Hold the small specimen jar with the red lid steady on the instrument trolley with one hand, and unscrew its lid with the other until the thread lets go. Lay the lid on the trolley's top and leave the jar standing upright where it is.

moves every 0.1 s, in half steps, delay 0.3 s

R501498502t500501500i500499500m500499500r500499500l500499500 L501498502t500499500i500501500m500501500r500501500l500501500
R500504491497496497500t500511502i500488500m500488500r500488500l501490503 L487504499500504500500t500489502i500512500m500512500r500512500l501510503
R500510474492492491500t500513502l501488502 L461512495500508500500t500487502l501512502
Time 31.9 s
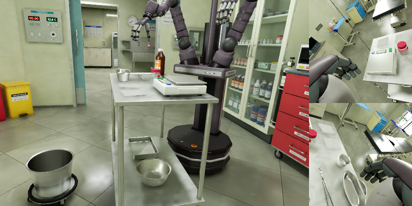C516 R481491610500600500439500421115t515476637i521609641m504609641r487610636l472611618e537411712 L592468534500600500561500579114t515524637i521391641m504391641r487390636l472389618e666410627

R500522450484484483500i500489500m500488500r500488500l500493501 L428524490500514500500t500484501i500511500m500512500r500512500l500514501
R499532428478480475500t500506500m500495500r500495500l500496500 L398534486500520500500t500492500i500512500m500512500r500512500l500511500
R498540411476478469500t500501500i500499500m500500499r500496500l500497500 L379540483500524500500t500495500i500505500m500505500r500505500l500504500
R497544399474478466500t500507501i500498500m500499500l500497500 L369542481498528501500t500497500i500505500m500505500r500505500l500502500
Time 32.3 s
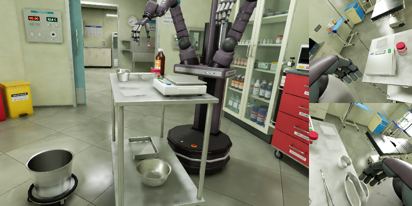C516 R482493607504600497442500419094t515488640i521597641m504597641r487597636l473599621e535411709 L587470534500600500564500577091t515510640i521403641m504403641r487403636l473403621e663410624

R498548392472482462500t500502500i500500499m500499500 L365544481498528501500t500496501i500501500m500501500
R499550389471486458500t500505500i500498500m500498500 L363546481498528501500t500492501i500504500m500502500
R500554386470490456500t500497499m500498500 L363546481500528500500t500498500i500501500
R500556384470496456500t500497500 L365548481501528502500t500495500i500503500m500502500
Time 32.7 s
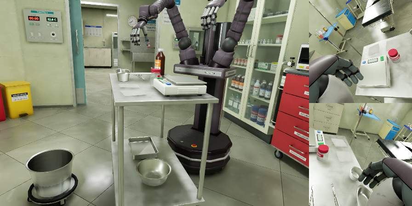C516 R482499591522596486452498412085t515494640i521594640m504594640r488593636l473596621e525417697 L567476530500600500574500568077t515503640i521411641m504411641r488411636l473409621e651412613

R502558385472502456500 L367548480501528502500t500504499i500500499m500501500
R504560389472508456500 L369552481499528503500i500499500
R508562394472514456500 L369556481499528503500i500499500
R510566397473518457500 L372562482498528501500
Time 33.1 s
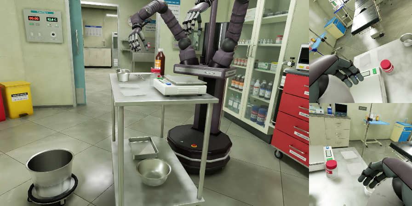C516 R483508572544586473455496411087t515491640i521592641m504592640r488593636l473596621e510430686 L546484527501600500583499556070t515499640i521414640m504413641r488412636l473409621e636419602

R513568405473524459500 L376572482498528501500
R516570412474526461500 L384582483498528501500
R519568419473530464500 L394592483501528502500
R523568422475532467500 L404602485501528502500
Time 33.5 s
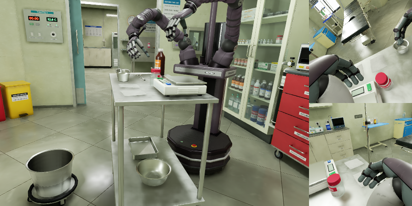C516 R485517555559569458446495416087t515491640i521592641m504592640r488593636l473596621e500446677 L525493524501600500591499542075t515503639i521413640m504413641r488412636l473409621e620430592

R521560434476532471500 L418600488501524502500
R518550446481528478500 L435586491499520503500
R513534466486520484500 L458560494499514503500
L477534497
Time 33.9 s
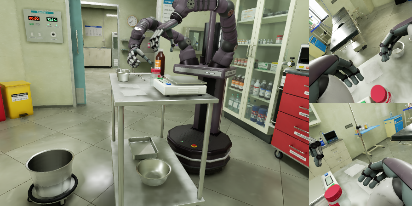C516 R488527541562551440433495426087t515491640i521592641m504592640r488593636l473596621e492462673 L509508521501600500596499528075t515503639i521413640m504413641r488412636l473409621e606446584

L491514500
R504500498497502499500
hold
hold
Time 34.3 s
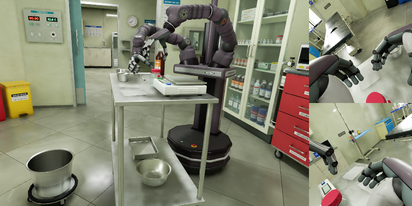C516 R489530536560543432427496432087t515491640i521592641m504592640r488593636l473596621e489471673 L503516520500600500598500522075t515503639i521413640m504413641r488412636l473409621e600454583

hold
hold
L503498503
R503496503 L506496504
hold
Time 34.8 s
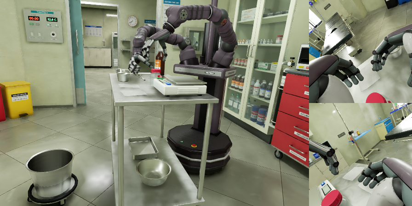C516 R489531536560542432426496433087t515491640i521592641m504592640r488593636l473596621e489472673 L503516520500600500598500522075t515503639i521413640m504413641r488412636l473409621e600454582

hold
hold
hold
R516508486r500497500l500497500 L503510501t500499500r500504500l500504500
R531520471t500505501i500497500m500498500 L500522500t500495501i500503500m500502500
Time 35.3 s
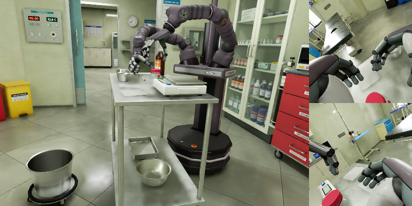C516 R489530536560542432426496433087t515491640i521592641m504592640r488593636l473596621e489472674 L504516520500600500598500522075t515503639i521413640m504413641r488412636l473409621e601454582

R548534450t500503500m500497500 L500536500500498500500t500497500i500504500m500504500
R557540440t500505501i500497500m500498500 L500546500t500495501m500502500r500504500l500504500
R559538439t500500499i500499500m500499500 L500550500500496500500t500498500i500504500m500504500r500505500l500504500
R556532443t500504500i500497500m500498500r500494500l500494500 L503552501t500497500i500505500m500505500l500504500
R545522454t500501499i500495500m500495500r500495500l500496500 L503544501m500505500
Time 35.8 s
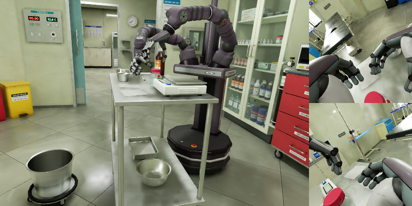C516 R494534532560542432426496432081t515495640i521590641m504590640r488591636l473593621e491476668 L503520520500600500597500523068t515499640i521416640m504416641r488416636l473413621e601455582

R537516464t500503500i500495500m500495500r500495500l500496500 L503536503t500498500i500505500m500505500r500505500l500505500
R523508477t499503500i500495500m500495500r500495500l500495500 L501520502500502500500t500498500i500505500m500505500r500505500l500505500
R510504487t499504500i500495500m500495500r500495500 L502510504500504500500t500497500i500505500m500505500r500505500l500505500
Ri500495500m500495500r500495500l500495500 L501502502500506500500t500497500i500505500m500505500r500505500l500505500
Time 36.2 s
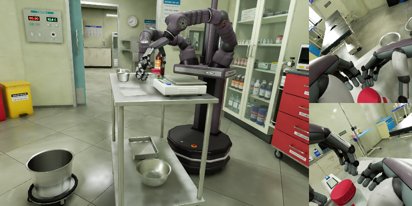C516 R501539523560542432427496432074t516498640i521585641m504586640r488586636l473588621e494480660 L503528520500600500597500524059t515496640i521421640m504421641r488421636l473418621e600457581

R498498496t500503500i500495500m500495500r500495500l500495500 L503500501500508500500t500497500i500505500m500505500r500505500l500505500
Rt500503500i500495500m500495500r500495500l500495500 Lt500496500i500505500m500505500r500505500l500505500
R500498500t500504500i500495500m500495500r500495500l500495500 Lt499499500i500505500m500505500r500505500l500505500
Rt500504500i500499500m500495500r500495500l500495500 Lt499498500i500501500m500501500r500505500l500505500
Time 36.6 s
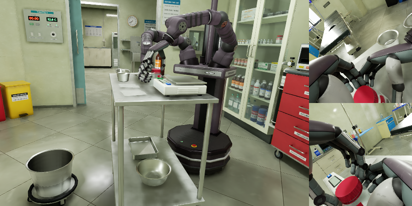C516 R503540520560542432426496433063t515502640i521579641m504580640r488579636l473582621e495481658 L503530520500600500598500522049t515492640i521428640m504428641r488428636l473425621e600458580

Rt500499500i500501500m500499500r500495500l500495500 Lt500487498i500505498m500502498
Rt500510499i500494498m500498499 Lt501475496i499510497m500505498
Rt501521498i500488497m500495498r500497499 Lt502471494i499513496m500508497
Rt501529496i499484497m500492498r500496499 L502498504500496500500t501474495i499514496
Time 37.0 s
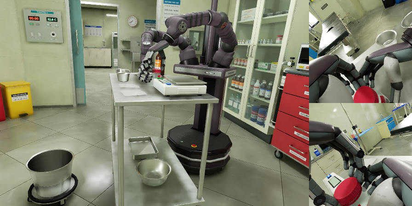C516 R503540520560542432426496433057t515504640i521576641m504575641r488573636l473575621e496481658 L503530520500600500598500520046t515492640i521431641m504430641r488435636l473432621e600459580

Rt500526496m500492498r500495499 L501498502500478500500t501473495i499517496m500512497r500502500l500502500
Rt500528496i499482497m500490498l500498500 L502498504500454500500i499517495
Ri499482496 L502500504500428500500t502473495
L502500504500410500500
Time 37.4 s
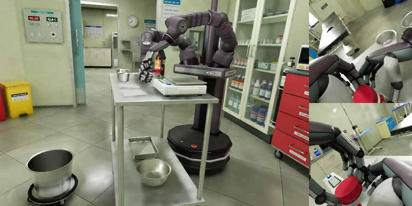C516 R503540520560542432426496432053t516508640i521575641m504575640r487572636l473573621e495481658 L503530520500600500598500521042t515488639i521431640m504429641r488436636l473433621e600458581

L503500501498398501500
L504498498498392501500
L504498498497390499500
L504496498497392499500
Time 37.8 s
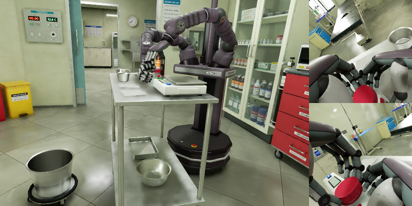C516 R503540520560542432426495432053t515507640i521575641m504575641r487571636l473571621e495481658 L503530520500600501584499555042t515488639i521431640m503430641r488437636l473435621e593449591

L502496499497402499500
L503496501497418499500t501479497i499513497m501509498
L503498503497440499500t500493499i500504499m500503499
L502498505499464498500t499501500i500499500m500499500r500499500l500499500
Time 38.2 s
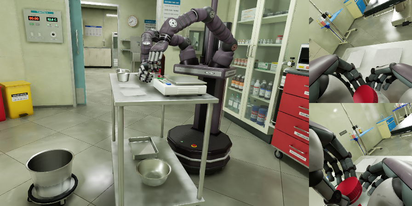C516 R503540520560542432426495432053t515507640i521574641m504574641r487571636l473571621e495481658 L503530519500600501540499591042t516488640i521431640m503430641r488437636l473435621e579451606

Lt499503500i500497500m500497500r500496500l500496500
L504498505500500500500t499505500i500496500m500495500r500494500l500494500
L503498503500522500500t499506500i500493500m500493500r500485500l500488500
L503498503500544500500t499503500i500493499m500495499r500488500l500488500
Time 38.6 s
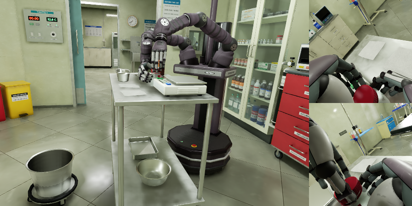C516 R503540520560542432426495432053t515507640i521574641m504574641r487571636l473571621e495481658 L503530519500600500510500600046t516490640i521429641m503428641r488437636l473434621e574457610

L503498503500570500500i500497500
L503500503500588500500t500499500m501500500
L503498503500602500500
L503498503501608502500
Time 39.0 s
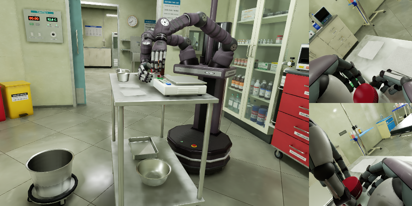C516 R503540520560542432426495433053t515507640i521574641m504574641r487571636l473571621e495481658 L503530520500600500522500598058t515495640i521421640m503421640r488422636l473420621e577453608

L503494503501610502500
Rt499529495r501495499 L503490501500608504500
L502488499500596504500
L505488496500582504500t500495500i500505500m500505500r500505500l500505500
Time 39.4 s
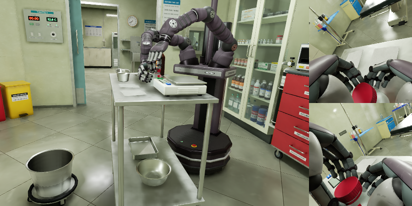C516 R503540520560542432426495433053t515507640i521574641m504574641r487571636l473571621e495481658 L504531521502600501568498573057t515494640i521422641m504422641r488421636l473419621e590448595

L505492496500558504500
L505494496502536504500i500506500m500505500r500505500l500505500
Li500506500m500505500r500505500l500505500
Li500506500m500506500r500505500l500505500
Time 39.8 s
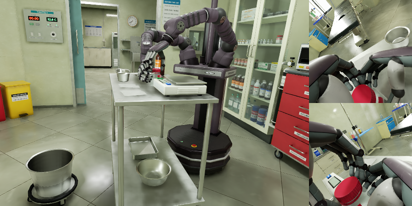C516 R503540520560542432426495433053t515507640i521574641m504574641r487571636l473571621e495481658 L503530521501600499595499530052t515491640i521425641m504425641r488424636l473422621e600456582

Lt500502500i500501500m500501500r500506500l500506500
L503498501500500500500t500491499i500505498m500502498
Lt501479497i499510497m500505498
Lt501473495i499515495m500508497
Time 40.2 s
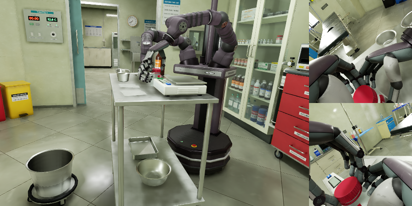C516 R503540520560542432426495433053t515507640i521574641m504574641r488571636l473571621e496481658 L503530520500600500598500520046t515491640i521430641m504429641r488431636l473428621e600458580

hold
Lt501474495i499518495m500512497r500503500l500503500
L501496502
L499496503
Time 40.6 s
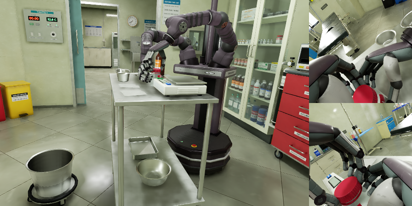C516 R503540520560542432426495433053t515507640i521575641m504575641r488571636l473571621e496481658 L504530520500600500598500520042t516487639i521431640m504428640r488434636l473431621e600459580

hold
hold
hold
L501496502500478500500
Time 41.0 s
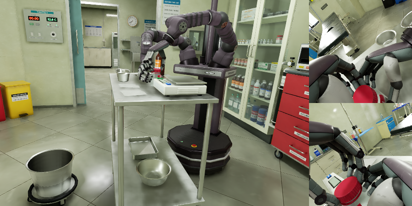C516 R503540520560542432426496433053t515507640i521575641m504575641r488571636l473571621e496481658 L503530520500600500598500520042t516488639i521431641m504430641r488437636l473434621e600459580

L501496502500454500500
L501498502500426500500
L501498502500408500500
L502498499498398501500t500473494i499516495m500510497
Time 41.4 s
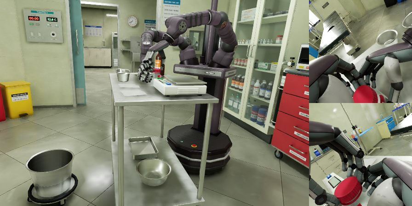C516 R503540520560542432426496433053t515507640i521575641m504575641r488571636l473571621e495481658 L503530520500600500596500528042t516488640i521432641m504430641r488437636l473434621e599456582

L504496498498392501500e411480605
L503496497498390501500
L503494497497392499500
L502494499497402499500
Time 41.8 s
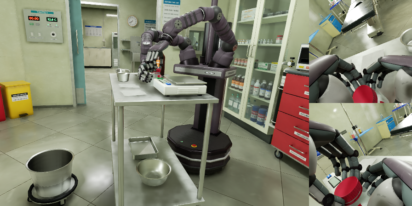C516 R503540520560542432426495432053t515507640i521574641m504575641r488571636l473571621e495481658 L503530520500600501570499571042t515488639i521431641m504429641r488437636l473434621e590448596

L503496501497418499500t500480497i499513497m501508498
Rt498528495i499484496m501491497 L503496503497442499500t500493499i500504499m500503499
L504496505497464499500t500501500i500499500m500499500r500499500l500499500
Lt500503500i500497500m500497500r500496500l500496500
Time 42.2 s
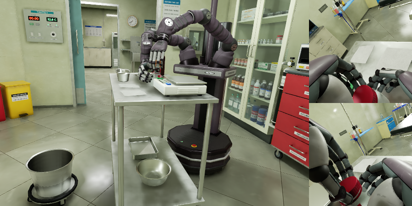C516 R503540520560542432426495432053t515507640i521574641m504574641r488571636l473571621e496481658 L503530519500600501524499597042t515488639i521431641m504429641r488437636l473434621e578453607

L503496503500500500500t500505500i500496500m500496500r500494500l500494500
L503498503500522500500t499507500i500493499m500493499r500486500l500488500
L503498503500544500500t499504500m500496499l500489500
L503498503500570500500t500501500i500497500l500492500
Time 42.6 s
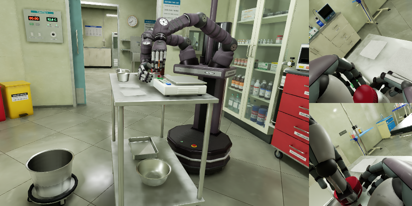C516 R503540520560542432426495433053t514507640i521574641m504575640r488571636l473571621e495481658 L503529520500600500509500600050t516491639i521427641m504426641r488433636l473430621e575456609

L503500503500588500500t500499500
L503500503500602500500t500499500
L502498504501608502500t500499500
L502496504501610502500
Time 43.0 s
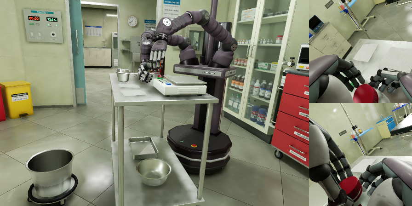C516 R503540520560542432426496433053t514507640i521575641m504575640r488572636l473571621e495481658 L503530520501600500538500592058t515495639i521422641m504421640r488421636l473419621e580450606

L503490501499608503500
L504488498500598504500
L505488498500582504500t500496500i500505500m500505500r500505500l500504500
L505492498502558504500
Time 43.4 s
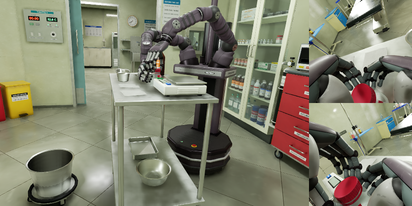C516 R503540520560542432426495433053t514507640i521574641m504575640r488572636l473571621e495481658 L503531521502600500583498556057t515494639i521422641m504421640r488421636l473419621e594450590

Rt500528495 L504494498502534504500t500496500i500505500m500505500r500505500l500504500
L502498499501516502500i500505500m500505500r500505500l500505500
Lt500503500i500505500m500505500r500505500
Li500505500m500501500r500505500l500505500
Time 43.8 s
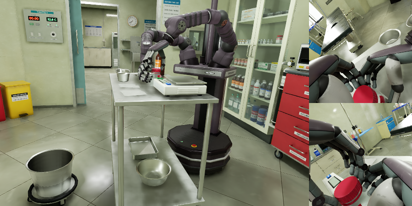C516 R503540520560542432426495433053t514507640i521575641m504575640r488572636l473571621e495481658 L503529520501600500597500523049t515491639i521427641m504427640r488426636l473423621e600457581

L503498501t500494500i499502499r500504500l500505500
R501498502 Lt500482499i499507498m500503499
Lt501473496i499512496m500506498
L501498502500498500500t501474495i499515495m501507497
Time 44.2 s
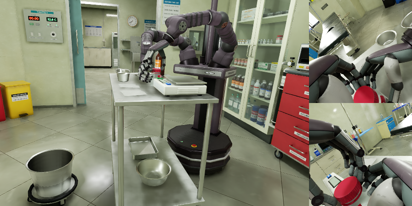C516 R503540520560542432426495433053t515507640i521575641m504575640r488571636l473571621e496481658 L503529520500600500598500520047t515492640i521431641m504429640r488433636l473429621e601459580

L501498502500478500500t501473494i499518495m501510497r500503500l500503500
L499498503500454500500
L499498503500428500500
L501498502500410500500
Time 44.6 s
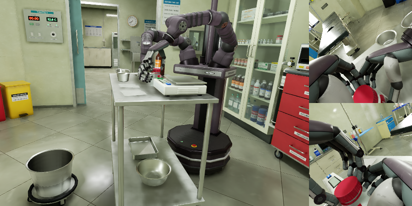C516 R503540520560542432426496433053t515507640i521575641m504575640r488571636l473571621e496481658 L503530520500600500597500522043t516488639i521430640m504429640r488435636l473432621e600458580

L502500499500398500500
L504498498498392501500
L504496498498390501500
L504496498497392499500
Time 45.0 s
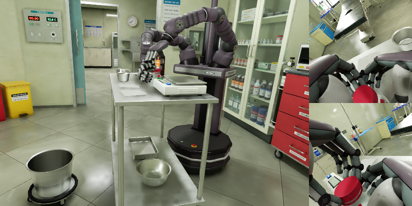C516 R503540520560542432426496432053t515507640i521575641m504575640r488572636l473571621e495481658 L503530520501600501580499560042t515488639i521431640m504429640r488437636l473434621e594449591

L502496499497402499500
L501496502497418499500t501480497i499513497m500508499
L502496504497442499500t500493499i500505499m500503499
L502498505497464499500t500501500i500499500m500499500r500499500l500499500
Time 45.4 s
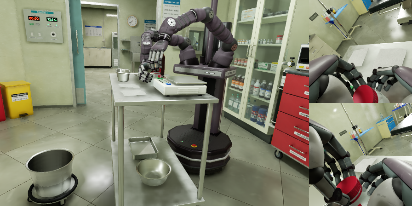C516 R503540520560542432426496432053t515507640i521575641m504575640r488571636l473571621e496481658 L503529519500600501534499594042t515488639i522431641m504429640r488437636l473434621e580451606

L502498505499484498500t500503500i500497500m500497500r500496500l500496500
L503498503499500498500t500505500i500496500m500495500r500494500l500494500
L503498503500522500500t500506500i499493500m500493500r500486500l500488500
L503498503500544500500t500503500m500496500l500489500
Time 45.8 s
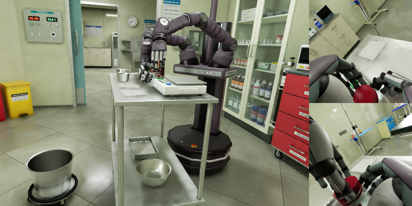C516 R503540520560542432426496433053t515507640i521575641m504575640r488571636l473571621e495481658 L503529520500600500509500600047t515490639i522428641m504427641r488435636l473432621e575456609

L505498502500568500500i499497500
L505500502500588500500
L503500503500602500500i500501500
L502498504501608502500
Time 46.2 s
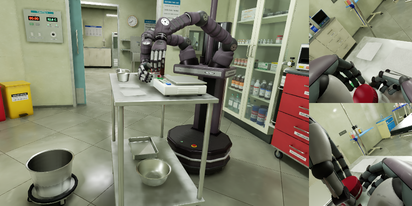C516 R503540520560542432426496433053t515507640i521575641m504575640r488571636l473571621e495481658 L503529520500600500527500596058t515495639i521421641m504421641r488422636l473419621e578452608

L502494504501610502500
L503490501499608503500
L504488498500598504500
L505488498500582504500t500496500i500506500m500505500r500505500l500504500
